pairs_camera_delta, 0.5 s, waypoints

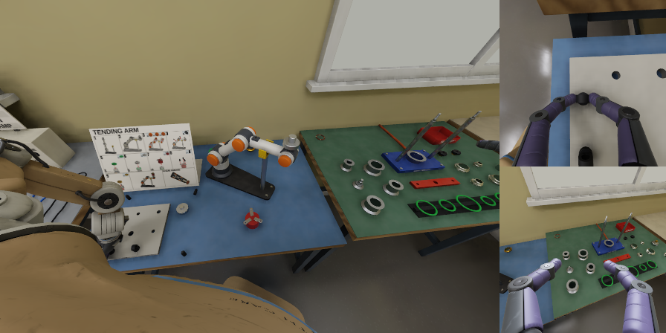R 520 -36 328, 21 -26 94, 97 18 -17, 66, tips 0 -42 146, 0 41 147. L -505 299 596, -50 63 59, -11 -73 68, 16, tips 0 17 146, 0 -16 147. Base. Head 24 47. Camera 663, 0 -68 -73

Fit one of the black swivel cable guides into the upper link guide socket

R: position x=+0 y=+0 z=+0 rotation rx=+0.0 ry=-0.1 rz=+0.1 grip=+1 thumb thumb_x=+0 thumb_y=-1 thumb_z=+0 index index_x=+0 index_y=+0 index_z=+0 | L: position x=+8 y=-23 z=-9 rotation rx=-1.5 ry=+3.0 rz=-0.8 grip=-16 thumb thumb_x=+0 thumb_y=-9 thumb_z=-3 index index_x=+0 index_y=+13 index_z=-5 | base forward=+0 left=+0 turn_left=+0.0
